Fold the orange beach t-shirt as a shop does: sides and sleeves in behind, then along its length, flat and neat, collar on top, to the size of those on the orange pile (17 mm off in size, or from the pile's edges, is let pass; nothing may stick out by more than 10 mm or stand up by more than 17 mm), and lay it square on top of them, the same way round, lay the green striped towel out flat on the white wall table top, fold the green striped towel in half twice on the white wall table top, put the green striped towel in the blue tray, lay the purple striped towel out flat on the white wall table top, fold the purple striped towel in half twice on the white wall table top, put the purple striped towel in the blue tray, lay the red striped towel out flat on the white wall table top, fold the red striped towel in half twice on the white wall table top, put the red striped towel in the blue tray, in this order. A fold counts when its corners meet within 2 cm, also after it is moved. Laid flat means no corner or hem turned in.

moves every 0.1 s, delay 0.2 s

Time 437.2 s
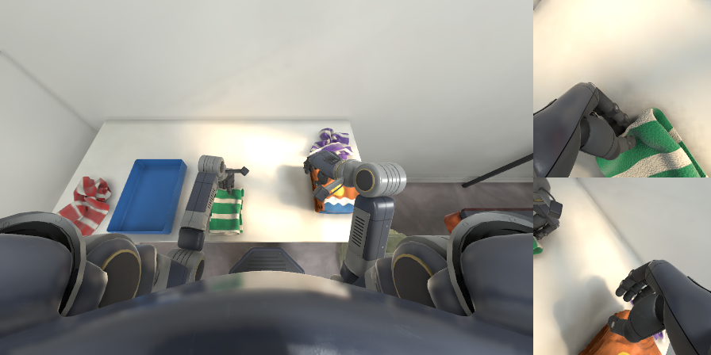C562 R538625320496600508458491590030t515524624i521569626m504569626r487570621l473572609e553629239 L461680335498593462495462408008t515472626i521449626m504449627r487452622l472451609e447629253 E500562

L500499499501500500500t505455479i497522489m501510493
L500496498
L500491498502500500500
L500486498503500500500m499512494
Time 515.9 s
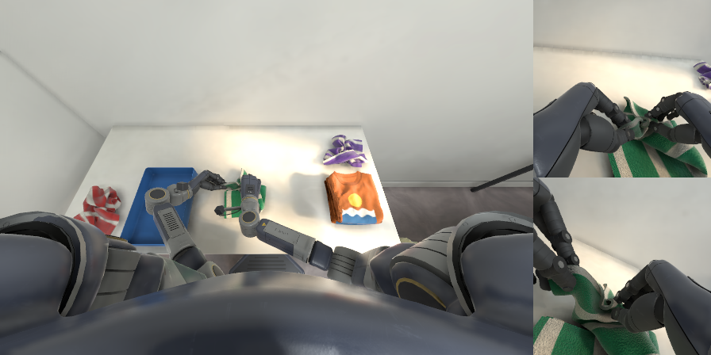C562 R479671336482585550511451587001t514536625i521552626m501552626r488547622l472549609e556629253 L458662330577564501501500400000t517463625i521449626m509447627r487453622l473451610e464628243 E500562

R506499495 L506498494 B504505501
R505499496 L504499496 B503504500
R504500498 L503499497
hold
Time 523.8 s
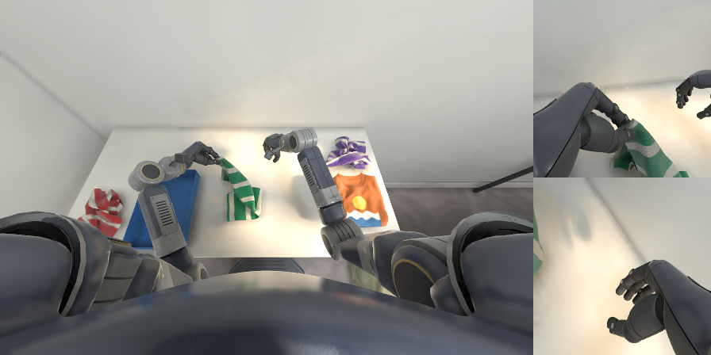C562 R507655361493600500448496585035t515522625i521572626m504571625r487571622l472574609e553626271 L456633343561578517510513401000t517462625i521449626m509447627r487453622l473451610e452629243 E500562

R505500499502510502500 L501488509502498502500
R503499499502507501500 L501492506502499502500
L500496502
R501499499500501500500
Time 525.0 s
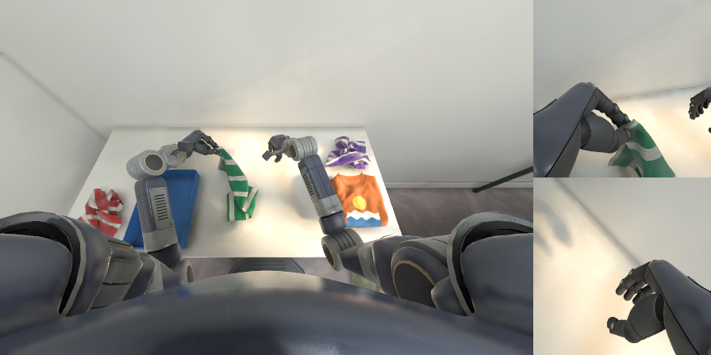C562 R510655362489599505466491594035t515522625i521572626m504571625r487571622l472574609e553628265 L456627349556580521512517402000t517462625i521449626m509447627r487453622l473451610e442629246 E500562

hold
hold
hold
hold
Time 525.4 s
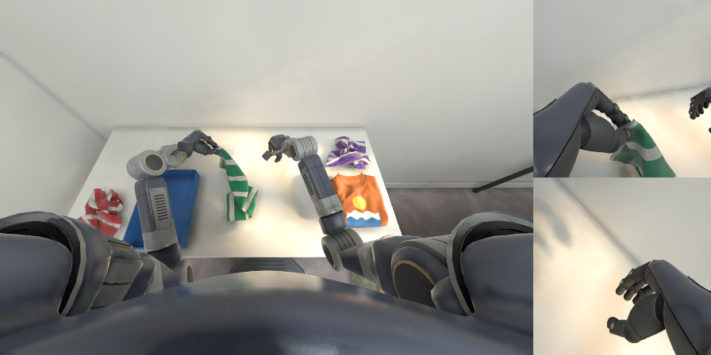C562 R510655362489599505466491594035t515522625i521572626m504571625r487571622l472574609e553628265 L456627349556580521512517402000t517462625i521449626m509447627r487453622l473451610e442629246 E500562

hold
hold
hold
hold
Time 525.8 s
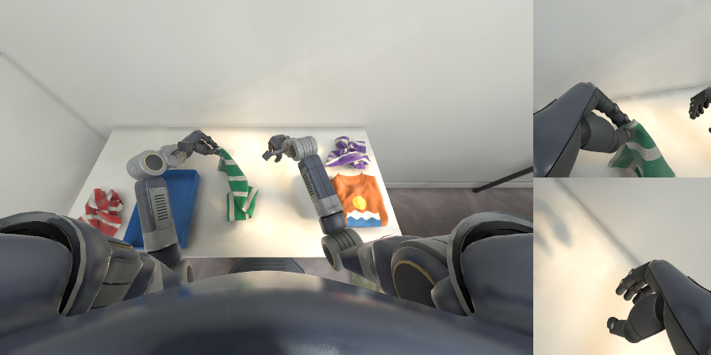C562 R510655362489599505466491594035t515522625i521572626m504571625r487571622l472574609e553628265 L456627349556580521512517402000t517462625i521449626m509447627r487453622l473451610e442629246 E500562

hold
hold
hold
hold
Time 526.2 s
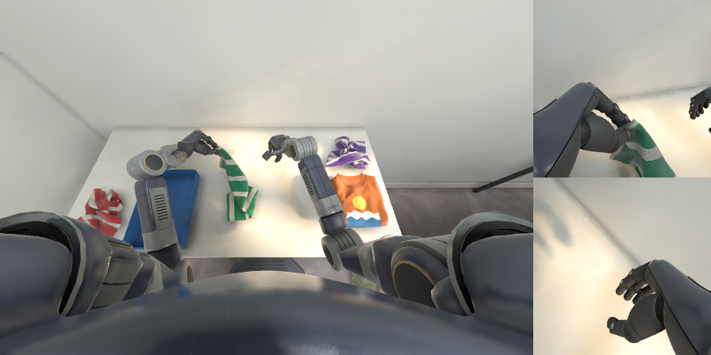C562 R510655362489599505466491594035t515522625i521572626m504571625r487571622l472574609e553628265 L456627349556580521512517402000t517462625i521449626m509447627r487453622l473451610e442629246 E500562

hold
hold
hold
hold
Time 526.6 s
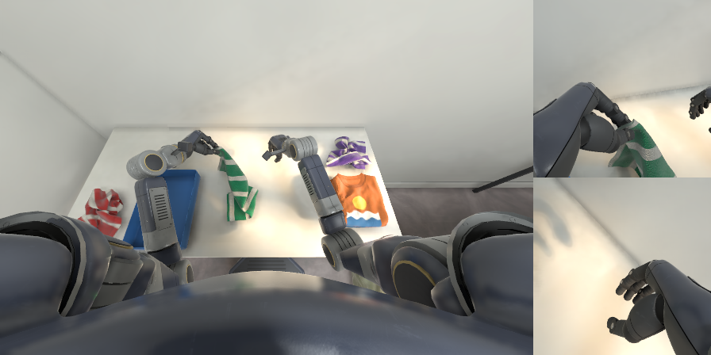C562 R510655362489599505466491594035t515522625i521572626m504571625r487571622l472574609e553628265 L456627349556580521512517402000t517462625i521449626m509447627r487453622l473451610e442629246 E500562

hold
hold
hold
hold
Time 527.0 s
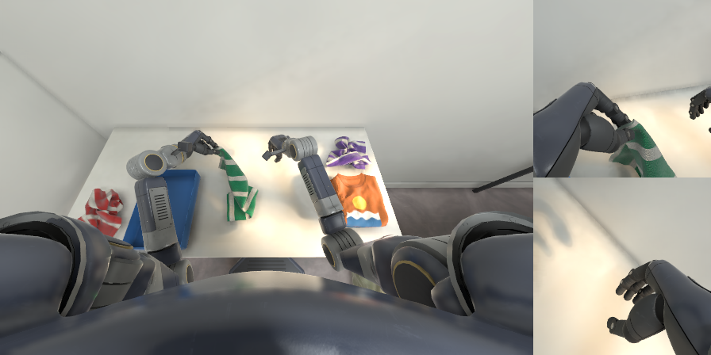C562 R510655362489599505466491594035t515522625i521572626m504571625r487571622l472574609e553628265 L456627349556580521512517402000t517462625i521449626m509447627r487453622l473451610e442629246 E500562

hold
hold
hold
hold
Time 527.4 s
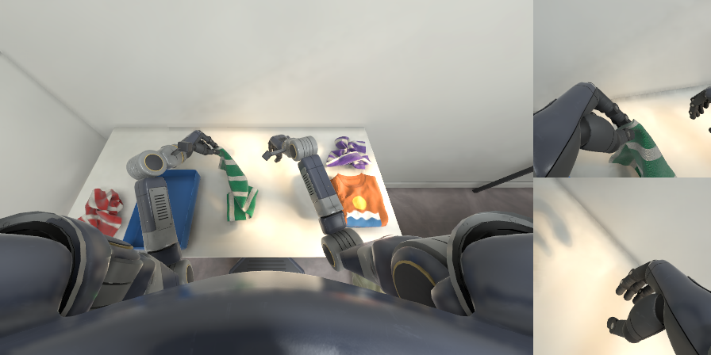C562 R510655362489599505466491594035t515522625i521572626m504571625r487571622l472574609e553628265 L456627349556580521512517402000t517462625i521449626m509447627r487453622l473451610e442629246 E500562

hold
hold
L503503504e490499501
L507507509499500500500e485498504
L510512511
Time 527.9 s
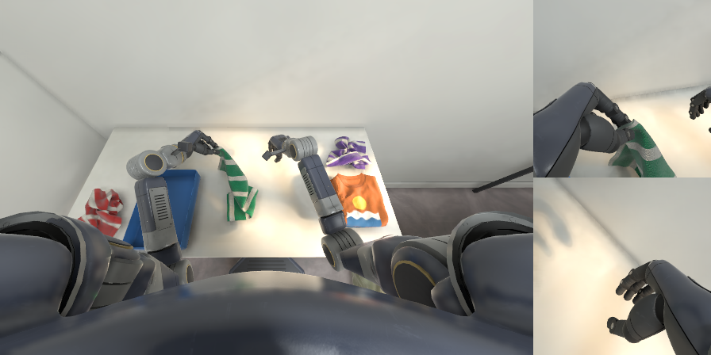C562 R510655362489599505466491594035t515522625i521572626m504571625r487571622l472574609e553628265 L456627349556580521512517402000t517462625i521449626m509447627r487453622l473451610e442629246 E500562

L513516512499501500500
L514520508498502501500
L513523501498502501500
L512525492498501500500
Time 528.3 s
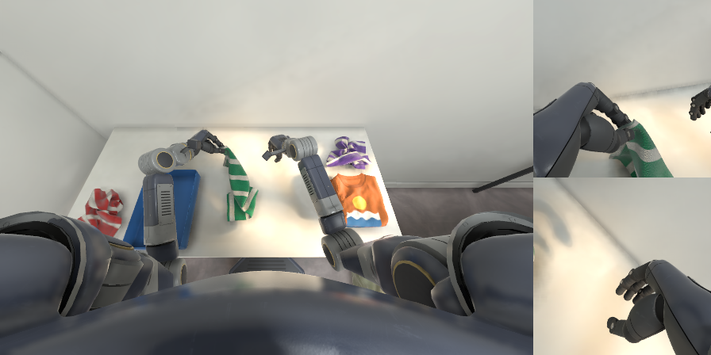C562 R510655362489599505466491594035t515522625i521572626m504571625r487571622l472574609e553628265 L460633354557580519511515402000t517462625i521449626m509447627r487453622l473451610e437629247 E500562

L511526485498501500500
L508524481498501500500
L505520479498502500500
L504516475497502500500
